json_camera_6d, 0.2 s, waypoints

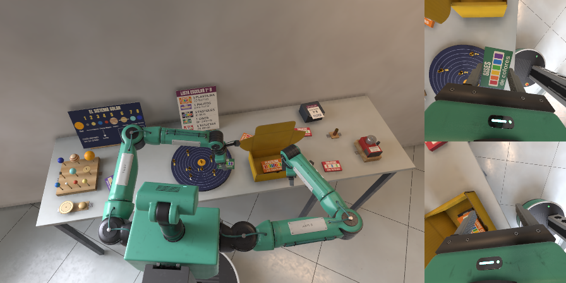R 417 178 1425, 25 58 77, -15 81 -56, 92. L 68 112 1419, 25 57 78, -5 81 -58, 57. Base. Camera 1414, -4 -58 -81
{"right": {"position": [0.417, 0.178, 1.425], "rotation": [0.958, -0.024, -0.287, -0.148, 0.812, -0.564], "gripper": 0.092}, "left": {"position": [0.068, 0.112, 1.419], "rotation": [0.967, -0.102, -0.232, -0.054, 0.812, -0.581], "gripper": 0.057}, "base": [0.000, 0.000, 0.000]}

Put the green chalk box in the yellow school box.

{"right": {"position": [0.416, 0.177, 1.425], "rotation": [0.959, -0.032, -0.282, -0.139, 0.814, -0.564], "gripper": 0.092}, "left": {"position": [0.068, 0.112, 1.420], "rotation": [0.968, -0.102, -0.231, -0.054, 0.812, -0.581], "gripper": 0.054}, "base": [0.002, -0.098, 0.054]}
